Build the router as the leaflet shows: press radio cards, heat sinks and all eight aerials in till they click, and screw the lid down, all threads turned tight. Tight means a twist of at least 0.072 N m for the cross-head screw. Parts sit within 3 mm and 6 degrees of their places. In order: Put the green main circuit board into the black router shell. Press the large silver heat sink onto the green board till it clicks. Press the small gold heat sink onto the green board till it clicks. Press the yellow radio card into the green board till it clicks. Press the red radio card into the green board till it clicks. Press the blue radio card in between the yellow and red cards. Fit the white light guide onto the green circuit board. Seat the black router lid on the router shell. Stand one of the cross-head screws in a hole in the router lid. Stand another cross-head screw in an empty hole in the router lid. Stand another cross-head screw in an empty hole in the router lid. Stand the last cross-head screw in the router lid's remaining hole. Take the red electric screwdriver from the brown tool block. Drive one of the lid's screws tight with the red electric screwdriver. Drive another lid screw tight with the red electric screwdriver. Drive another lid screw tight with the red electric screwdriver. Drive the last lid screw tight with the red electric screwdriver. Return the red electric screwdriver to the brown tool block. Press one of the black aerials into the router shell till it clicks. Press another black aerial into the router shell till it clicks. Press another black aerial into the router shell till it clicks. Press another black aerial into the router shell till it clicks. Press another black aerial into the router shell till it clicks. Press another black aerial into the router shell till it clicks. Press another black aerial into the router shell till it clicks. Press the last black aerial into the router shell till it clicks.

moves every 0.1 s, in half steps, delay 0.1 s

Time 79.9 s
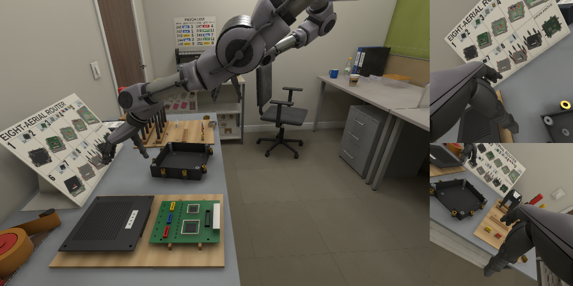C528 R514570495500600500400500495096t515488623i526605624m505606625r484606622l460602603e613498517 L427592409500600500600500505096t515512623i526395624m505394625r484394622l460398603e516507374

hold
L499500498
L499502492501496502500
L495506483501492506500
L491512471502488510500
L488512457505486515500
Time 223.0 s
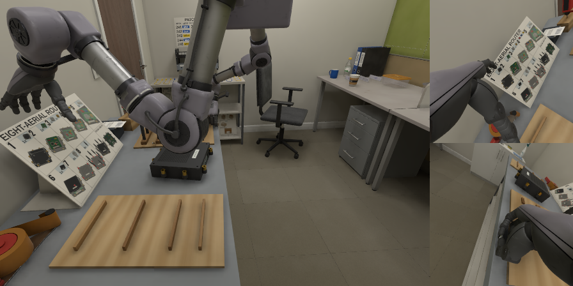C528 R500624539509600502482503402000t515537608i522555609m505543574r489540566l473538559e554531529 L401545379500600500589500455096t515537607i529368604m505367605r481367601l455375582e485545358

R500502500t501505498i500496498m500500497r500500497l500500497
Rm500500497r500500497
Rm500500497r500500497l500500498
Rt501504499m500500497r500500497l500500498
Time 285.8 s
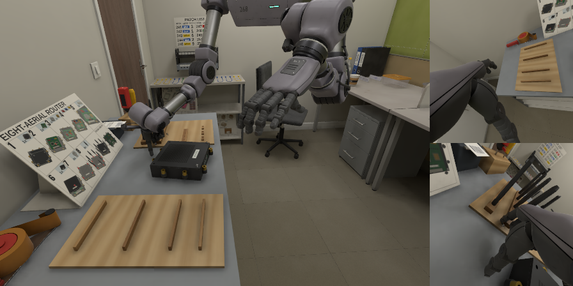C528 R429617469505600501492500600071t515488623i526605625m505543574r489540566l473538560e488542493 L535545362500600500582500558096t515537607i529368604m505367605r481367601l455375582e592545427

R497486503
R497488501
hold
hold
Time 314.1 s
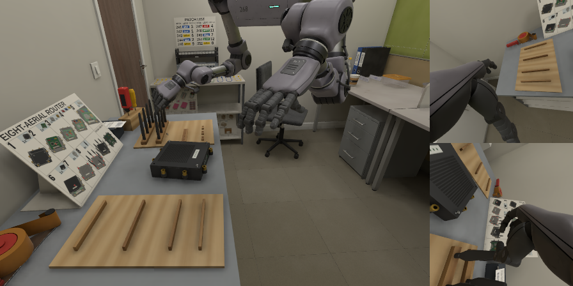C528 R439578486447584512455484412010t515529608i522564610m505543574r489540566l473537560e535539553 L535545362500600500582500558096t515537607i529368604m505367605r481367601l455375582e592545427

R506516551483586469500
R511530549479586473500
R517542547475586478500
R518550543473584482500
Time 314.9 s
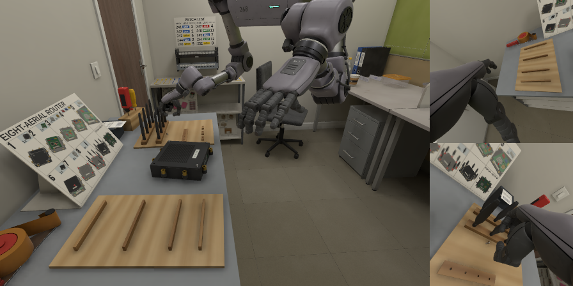C528 R446597504493600504404492526010t515529608i522564610m505543574r489540566l473537560e535541549 L535545362500600500582500558096t515537607i529368604m505367605r481367601l455375582e592545427

R501552522469584511500
R494546519469582515500
R484540517474578519500
R480534515480570520500
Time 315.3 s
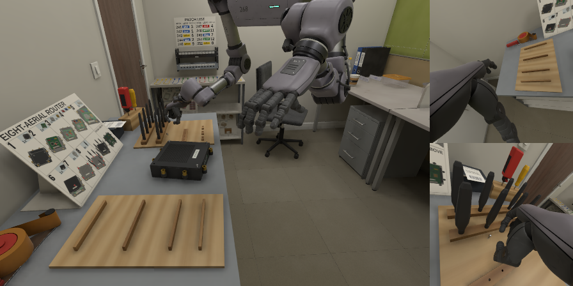C528 R445607508480597489438496578010t515529608i522564610m505543574r489540566l473537560e530543545 L535545362500600500582500558096t515537607i529368604m505367605r481367601l455375582e592545427

R481526514486552516500
R486518511493532510500
R495508507498514505500
R499502502499504502500
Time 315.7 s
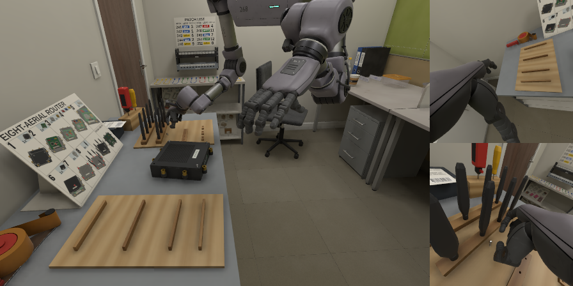C528 R441611510468594489462498592010t515529608i522564610m505543574r489540566l473537560e526545543 L535545362500600500582500558096t515537607i529368604m505367605r481367601l455375582e592545427

hold
hold
R491516496494504499500t500501500i500499500
R484532493487508501500
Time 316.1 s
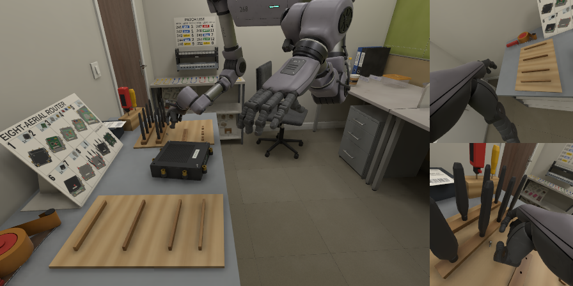C528 R440612510468594488463499593010t515529608i522564610m505543574r489540566l473537560e525545543 L535545362500600500582500558096t515537607i529368604m505367605r481367601l455375582e592545427

R483536495487506501500
R489532495491504500500
R495524498
R498518499
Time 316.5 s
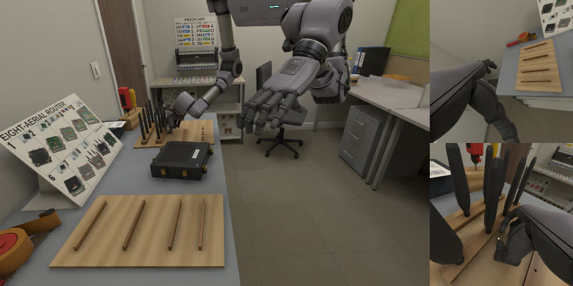C528 R438619509467593483467505594008t516530608i522563610m505543574r489540566l473537560e521546542 L535545362500600500582500558096t515537607i529368604m505367605r481367601l455375582e592545427

R501512498498500499500
R499510497
hold
hold
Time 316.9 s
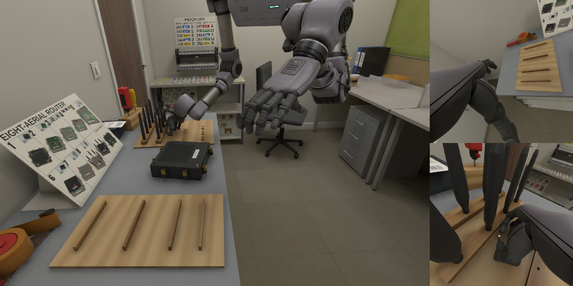C528 R438621509467593483467506594008t516530608i522562609m505543574r489540566l473537560e520547541 L535545362500600500582500558096t515537607i529368604m505367605r481367601l455375582e592545427

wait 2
R492500499i500502501
hold
Rt500501500i500500501
Rt500504500i500496501
R495498498t500505500
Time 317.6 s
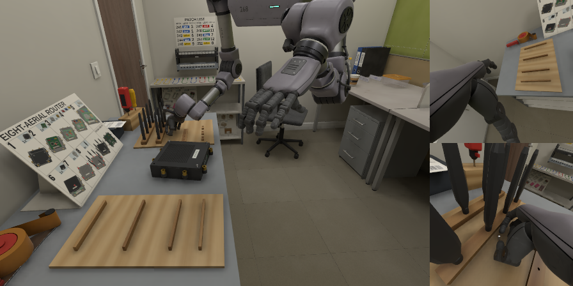C528 R438621509467593483468506594006t516531608i522560610m505543574r489540566l473537560e520547541 L535546362500600500582500558096t515537607i529368604m505367605r481367601l455375582e592545427

Ri500495500
Rt500498500i500495500
Ri500497500
Rt500501499i500498498m500500499r500500499l500500499
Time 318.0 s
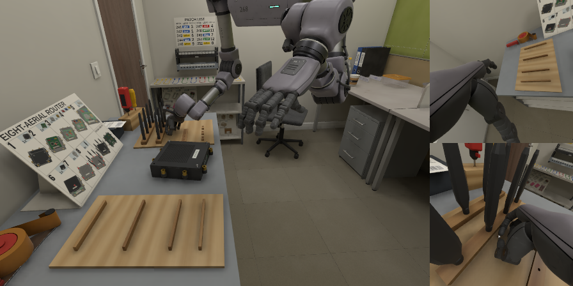C528 R438621509467593482467506594002t516532608i522555610m505543574r489540566l473537560e520547542 L535545362500600500582500558096t515537607i529368604m505367605r481367601l455375582e592545427

Rt500504499i500498498m500500497r500500497l500500498
R496500498l500500497
Ri500499500m500500497r500500497
Ri500499500m500500497r500501498l500501498
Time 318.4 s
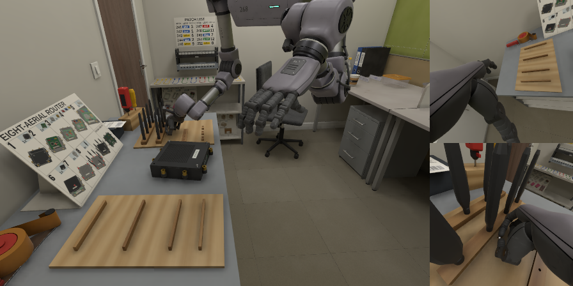C528 R437621509467593482467506594000t516536607i521553608m505543571r489540563l473537557e520547542 L535545362500600500582500558096t515537607i529368604m505367605r481367601l455375582e592545427

Rt500501500r500501498
Rt500501500l500501499
Ri500499500l500500499
Rt500501500
hold
Rt500501500i500499500
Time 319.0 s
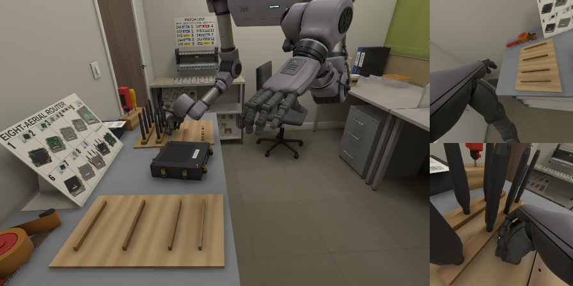C528 R437621509467593482467506594000t516537607i521553608m505543569r488541561l473538555e520547542 L535546362500600500582500558096t515537607i529368604m505367605r481367601l455375582e592545427

hold
Rt500501500
Ri500499500
R501500498t500501500
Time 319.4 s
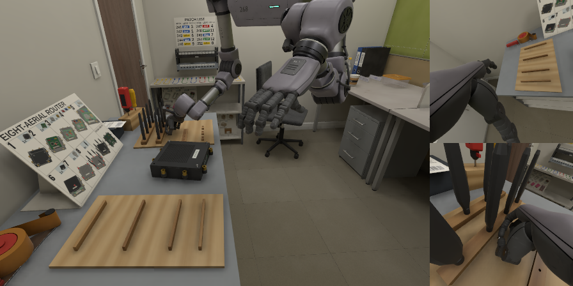C528 R437621509467593482467506594000t516537607i521552609m505543569r488541561l473538555e520547542 L535545362500600500582500558096t515537607i529368604m505367605r481367601l455375582e592545427

R503498499
R507494499t500501500i500498499
R511494500t500501500
R513494501i500499500
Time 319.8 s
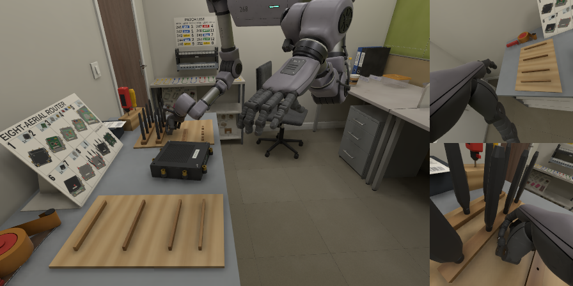C528 R439620508467593482467506594000t516538607i521551608m505543569r488541561l473538555e521546542 L535545362500600500582500558096t515537607i529368604m505367605r481367601l455375582e592545427

R514496502
R511498500t500502500i500499500
hold
Ri500498499
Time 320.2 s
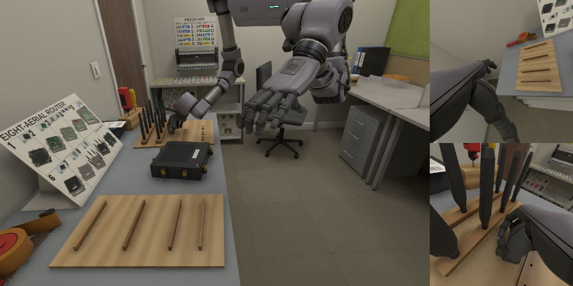C528 R441619508467593482467506594000t515538608i521551609m505543569r488541561l473538555e523546542 L535545362500600500582500558096t515537607i529368604m505367605r481367601l455375582e592545427

hold
R502500501500502500500
R513500499500516500500t501502499
R528500497500530500500
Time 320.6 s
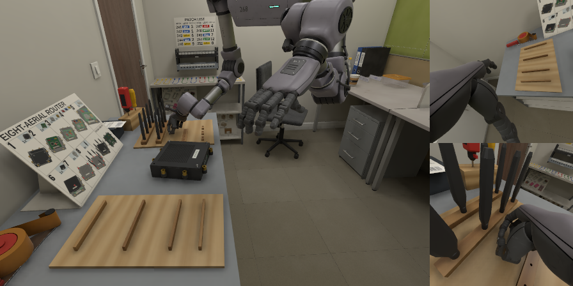C528 R442619509466593484472506596000t515538608i521551609m505543569r488541561l473538555e524546541 L535546362500600500582500558096t515537607i529368604m505367605r481367601l455375582e592545427

R537500495500538500500
R537500496502540501500
R523506497502526501500
R509512500500510500500
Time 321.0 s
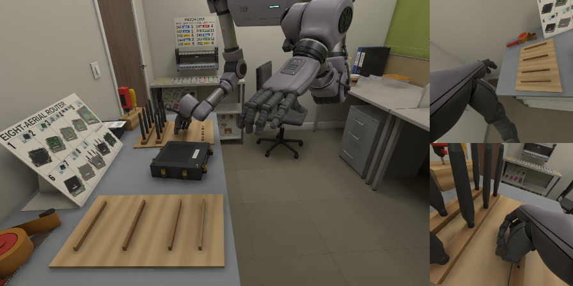C528 R449620508462592494497506600000t516538608i521551609m505543569r488541561l473538555e526547534 L535545361500600500582500558096t515537607i529368604m505367605r481367601l455375582e592545427

R502508501
hold
hold
hold
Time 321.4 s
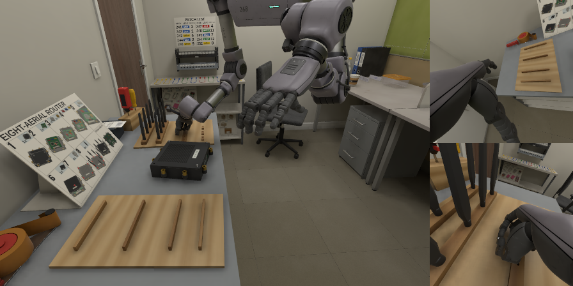C528 R449621508462592494498506600000t516538608i521551609m505543569r488541561l473538555e525547534 L535545362500600500582500558096t515537607i529368604m505367605r481367601l455375582e592545427

Rt500501500i500499500
Rt500500501i500499500
Rt500499500i500501500
hold
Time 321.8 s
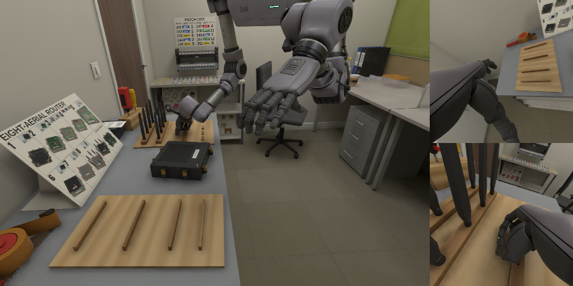C528 R449621508463592494498506600000t516538608i521551609m505543569r488541561l473538555e525547534 L535545362500600500582500558096t515537607i529368604m505367605r481367601l455375582e592545427

Rt500498500i500502500
Rt500498500i500502500
Rt500497500i500502500
Rt500498500i500504500m500500502r500500502l500500501
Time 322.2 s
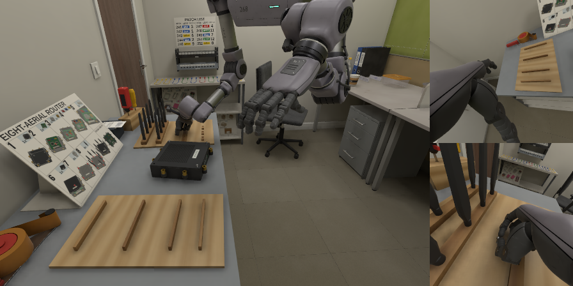C528 R449621508463593494498506600000t516536608i521554609m505543569r488541561l473538555e525547534 L535545362500600500582500558096t515537607i529368604m505367605r481367601l455375582e592545427

Rt500499500m500500503r500499503l500499503
Rt500501500m500500504r500499504
Rt500498500i501504500m500500503l500500503
R500498500m500500502l500500502
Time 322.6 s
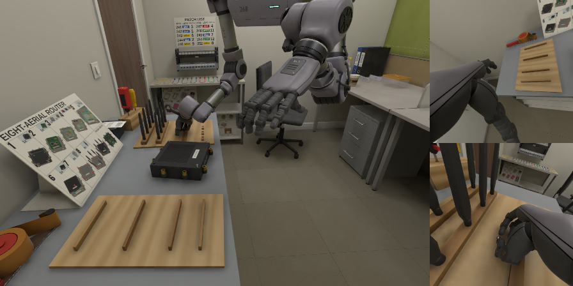C528 R449621508463593494498506600000t516535608i522558609m505543573r489540565l473537558e525547534 L535545362500600500582500558096t515537607i529368604m505367605r481367601l455375582e592545427

Rm500500502r500500501
Ri500501501
R500500500t500499501i500501501
R500498500t500499500
R500492500t500499500
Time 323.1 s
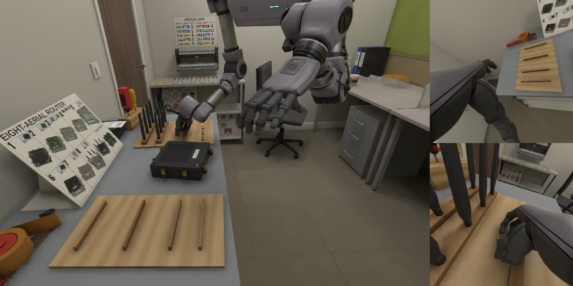C528 R449620508463592494498506600005t516532609i522561610m505543574r489540566l473537559e525547534 L535545362500600500582500558096t515537607i529368604m505367605r481367601l455375582e592545427

R500484500
R500480500501494498500t500501500i500499500
R497484501502480496500
R497490503501460492500
